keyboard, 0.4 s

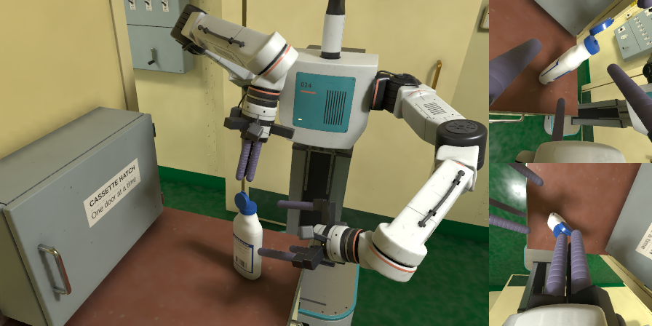R 3 412 671, -21 96 -18, -72 -28 -64, 10. L 82 533 617, -75 34 57, 7 -81 58, 116. Camera 707, 0 50 87, 100 -1 0

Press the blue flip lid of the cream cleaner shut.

R> a15 f9 s12 x1 L> a26 f28 w17
